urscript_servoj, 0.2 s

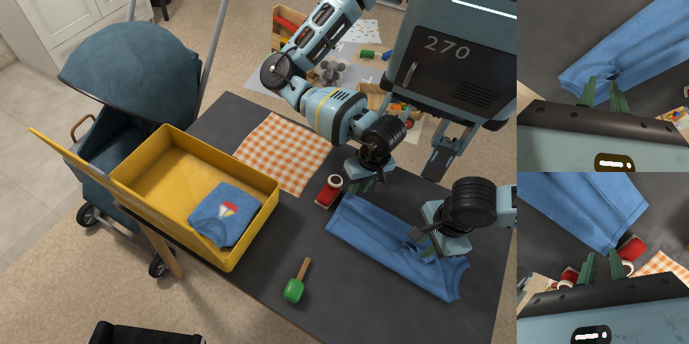R joints 62 27 -72 115 48 -100 29, 352 -82 80, 1 0 -100, 75 -67 1, 24. L joints 105 26 -115 103 -101 65 30, 429 107 94, 0 0 -100, -77 -63 0, 24. Torso joints 459. Base. Camera 872 -66 806, -48 -30 -82, -54 84 0
servoj([1.0829, 0.4678, -1.2595, 2.0013, 0.8435, -1.7404, 0.5045]) # right
rq_move(200) # right
servoj([1.8309, 0.4552, -2.0037, 1.7987, -1.7712, 1.1341, 0.5213]) # left
rq_move(198) # left
set_torso([0.459])
set_base([0.000, 0.000, 0.0000])

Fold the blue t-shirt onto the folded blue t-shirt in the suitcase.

servoj([1.0520, 0.4578, -1.2367, 2.0046, 0.8190, -1.7608, 0.6586]) # right
rq_move(196) # right
servoj([1.8203, 0.3978, -1.9871, 1.7280, -1.7471, 1.1413, 0.6616]) # left
